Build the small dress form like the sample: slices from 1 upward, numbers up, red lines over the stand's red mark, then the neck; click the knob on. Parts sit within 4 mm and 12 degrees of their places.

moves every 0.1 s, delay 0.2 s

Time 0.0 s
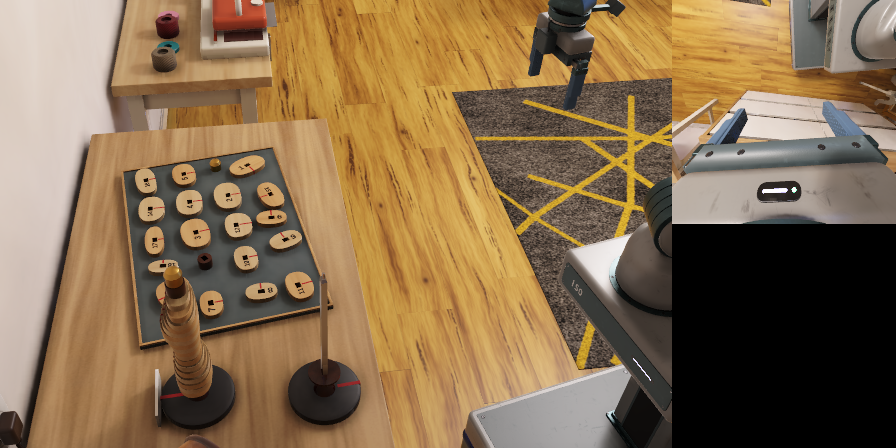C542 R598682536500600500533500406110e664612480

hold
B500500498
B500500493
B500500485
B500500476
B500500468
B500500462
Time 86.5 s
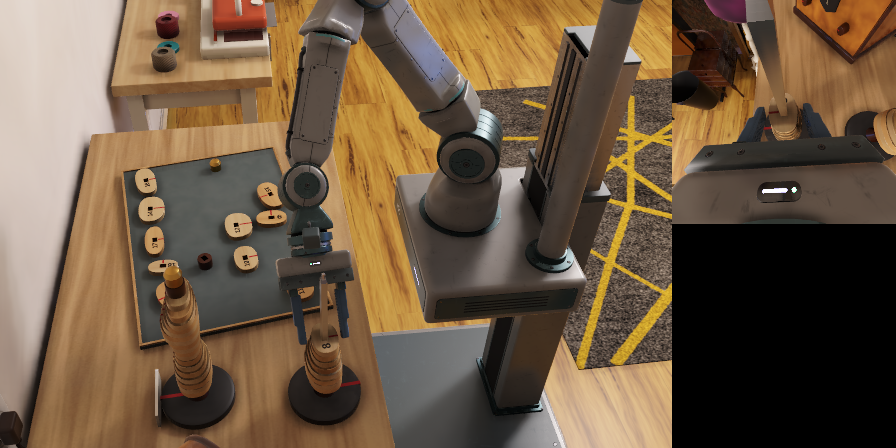C542 R494722421515571431402500479054e507628529

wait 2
R499494507
R496488518501500501500
R490485537504499502500
R486487552510496502496
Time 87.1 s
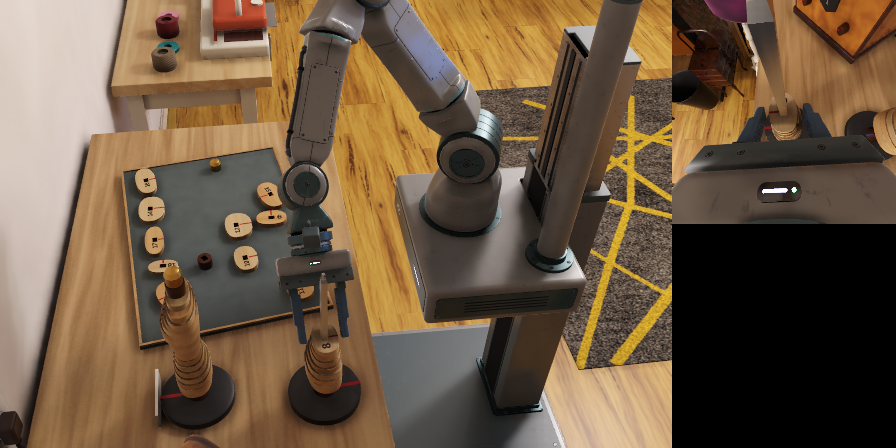C542 R494721421515571431402500479054e508627530

R483495561518489505500
R483503565525482508500e532484487
R482510566528477511500e519491487
R481513566527474513500
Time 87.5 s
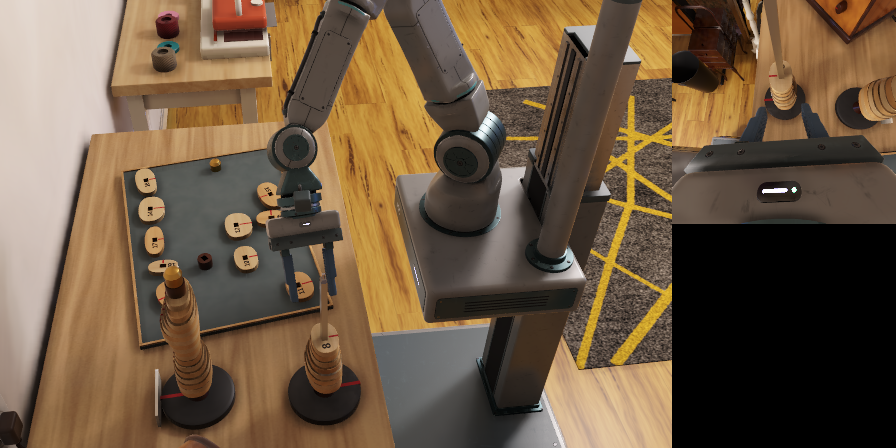C542 R489716440516580442404499473050e522619534

R481515565524472515500
R482517564521470515500
R482519565516468514500
R481520565511467512500e506498510
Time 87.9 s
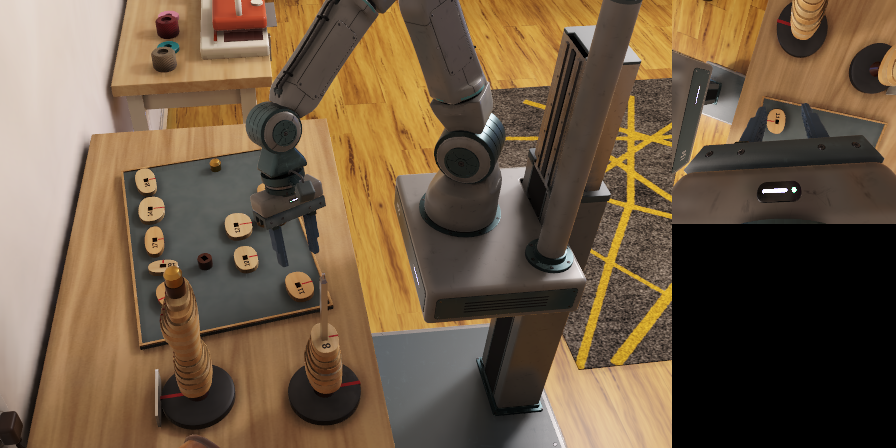C542 R482721467514597479419499441050e529616530

R481521565506466509500e501501519
R482522564503465505500e494505527
R482524563502465502500e488510533
R482525561501467501500
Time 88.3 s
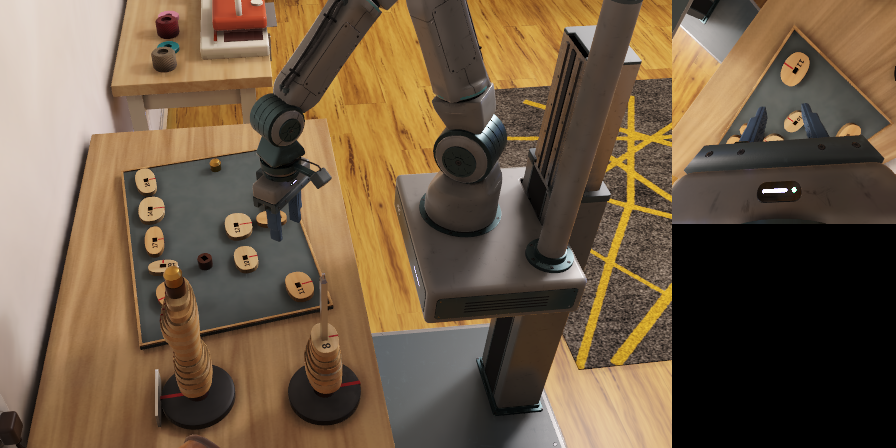C542 R475729493501600498454499411050e531615533

R485525554500471500500
R488523545500476500500
R491519529501485501500
R495515516501493501500
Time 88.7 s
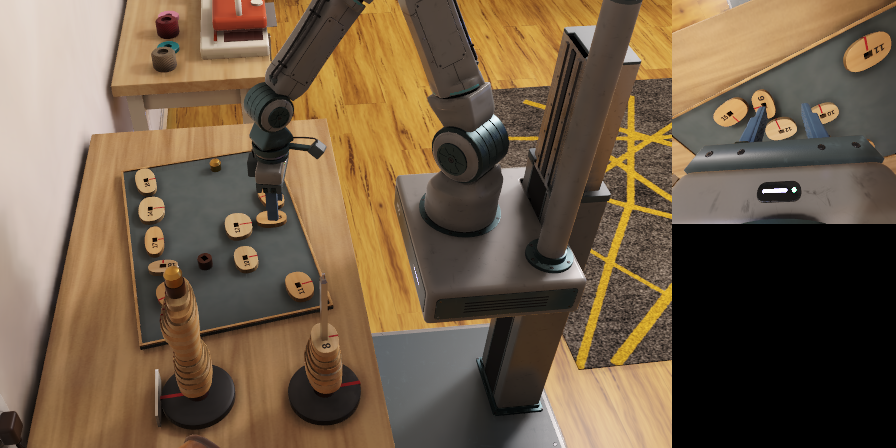C542 R468739518500600499498499400050e526620548

R498509505
hold
R500500500
hold
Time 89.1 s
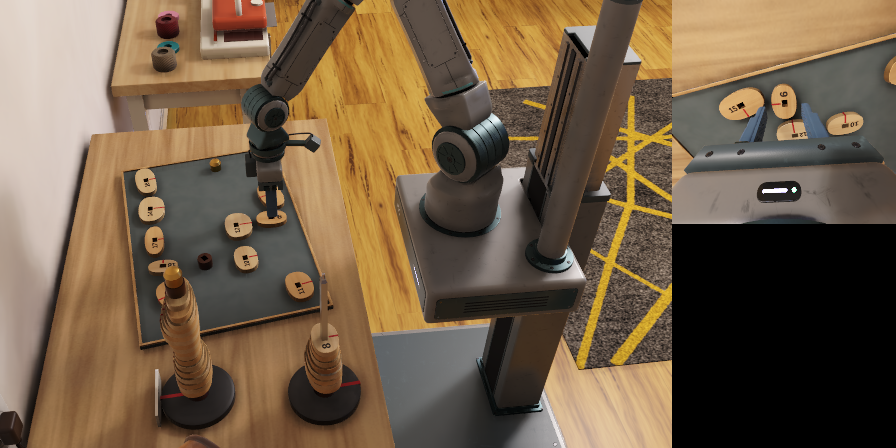C542 R466745526500600500513500401050e522624554

hold
hold
R501507499500499500500
R501514498500498500500
R501518498
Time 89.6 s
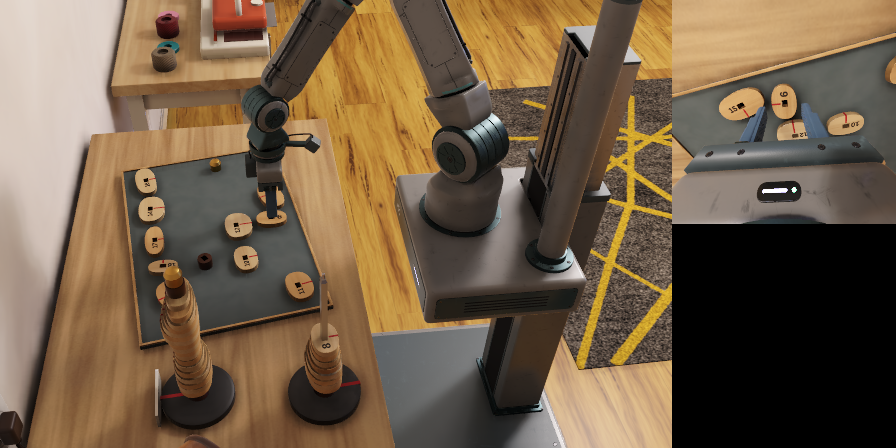C542 R466745526500600500512500401050e522624554

R500516499500499500500e488509505
R501512499e490507505
R500508500e494504503
R500504500e497502500
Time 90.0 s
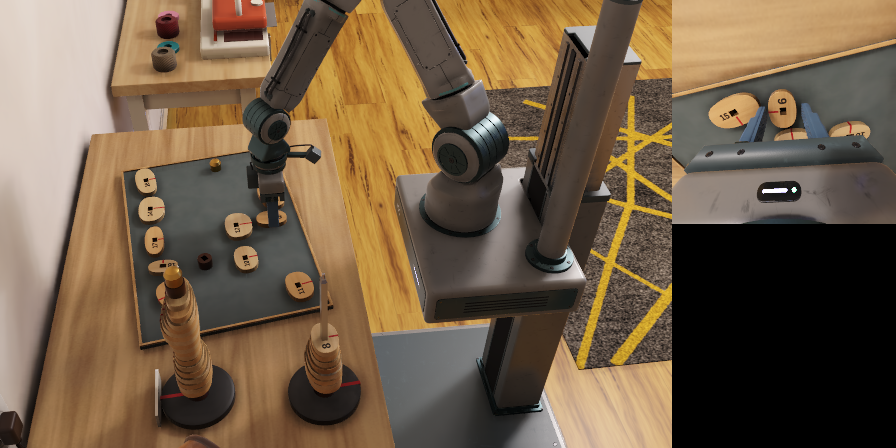C542 R466752525500600500514500401050e517627554

Re499501500
hold
R500500500500500500487
hold
hold
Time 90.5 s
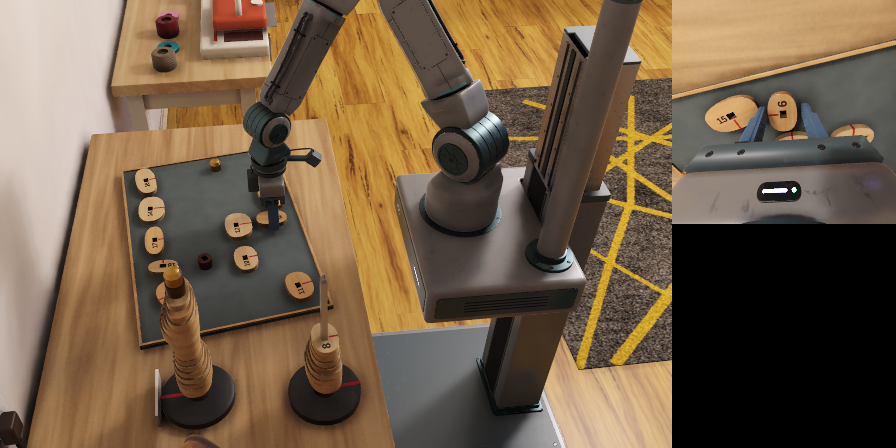C542 R466754525500600500514500401050e515628555

hold
hold
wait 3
R500489500
R500475499500501500500
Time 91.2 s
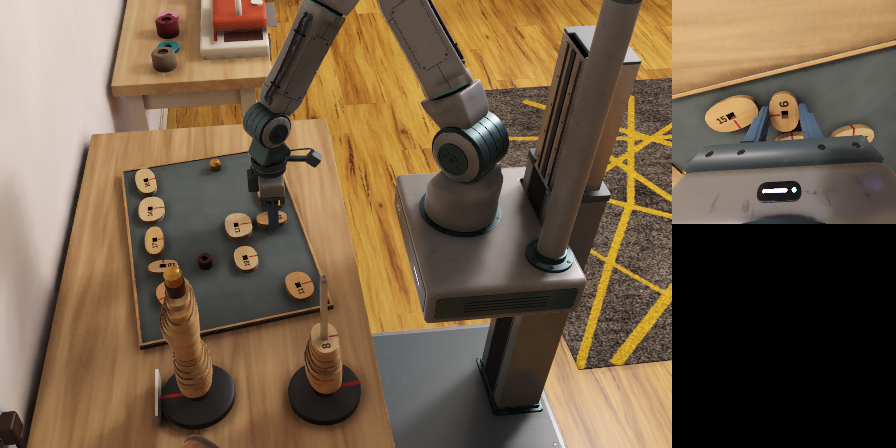C542 R466754525500600500514500401041e515628555

R503456493500505500500
R506443484500509500500
R509437472500515500500
R512437464500520499500
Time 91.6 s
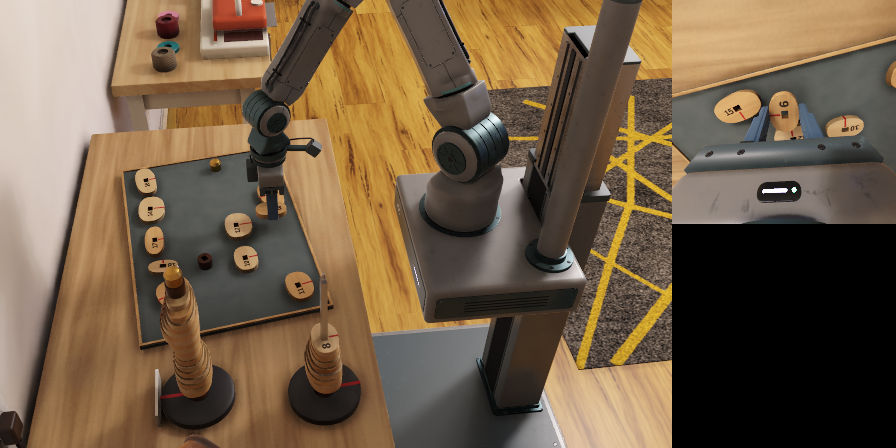C542 R467744524500600500512500401041e522623553

R513440458500523499500
R515443455500524499500
R516445451500526499500
R516447449499528499500
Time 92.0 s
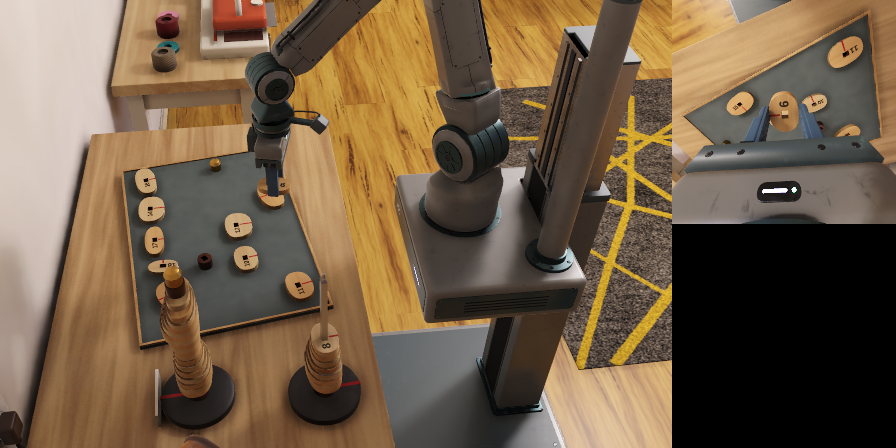C542 R471719511499600500486500401041e541613536

R516451446499529500500
R517454444500530500500e522500473
R519459441500531500500e512501483
R519466442500531499500e496500501
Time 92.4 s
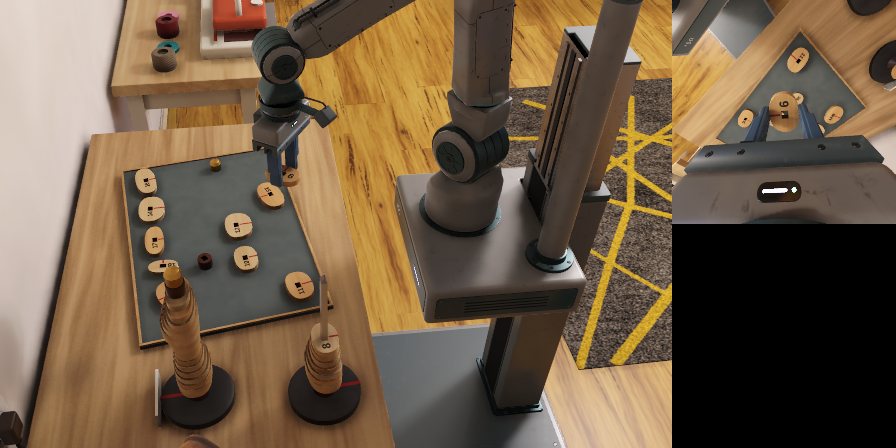C542 R477697491500600500451500413041e556610518

R516477452499525500500e471500531
R510487465498519500500e461501537
R508494471498515500500e464504525
R509496471500515500500e472505508
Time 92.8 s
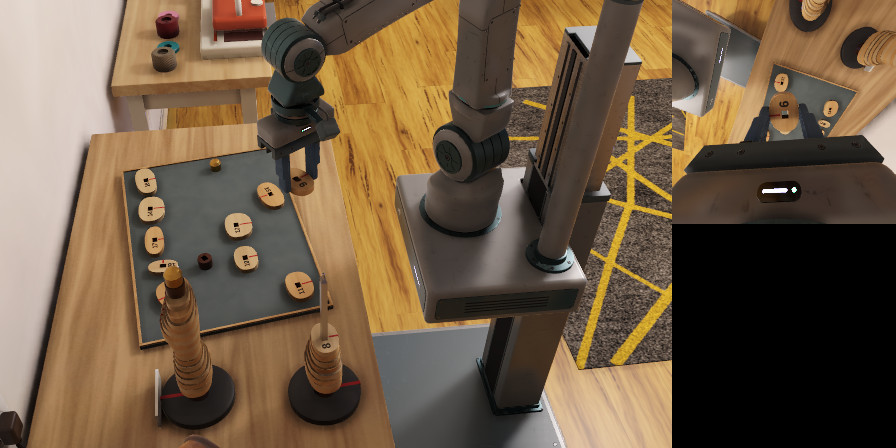C542 R484684470500600501422501437041e555610518

R509496468500515501500e473505502
R511497462499518500500e469507496
R513499457499520500500e469508488
R512500462500515500500e480507484
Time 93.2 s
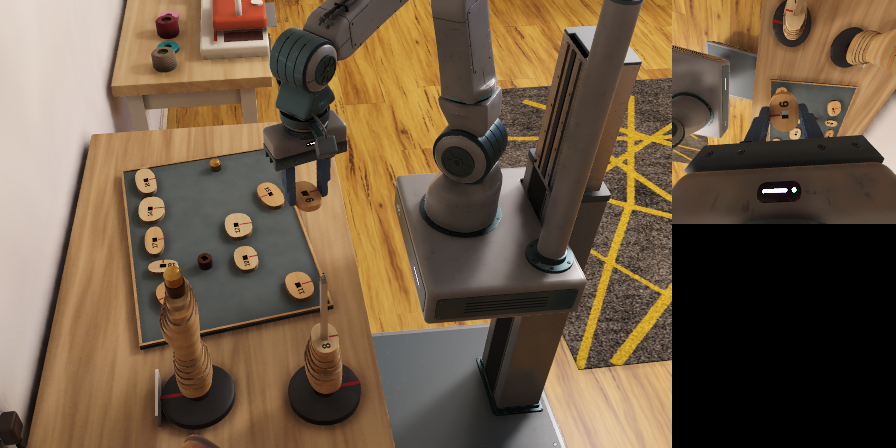C542 R488681456500600500409500458041e542612525

R509500475500508500500
R504499489499503500500
hold
hold
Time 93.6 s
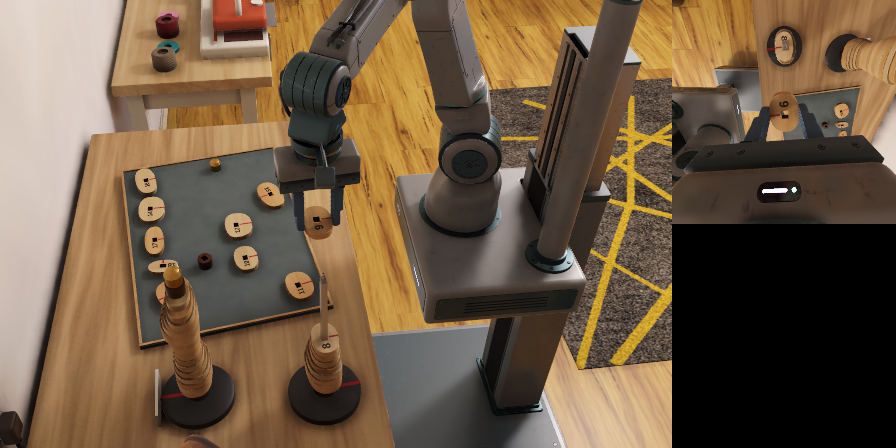C542 R493681441500600501402500478041e533615519

hold
R501500489
R503500476
R505501460
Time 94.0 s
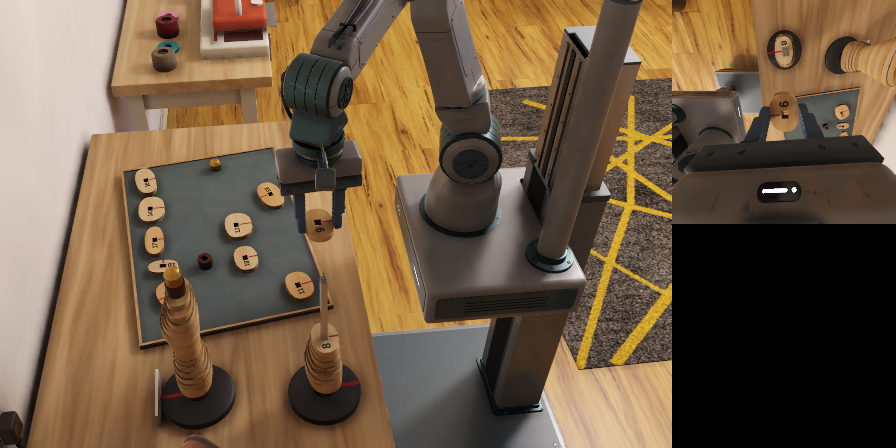C542 R493681440500600500402500479041e532615519

R505502454
R504507462e476515473
R502511478e485510485
R501513492e493505495
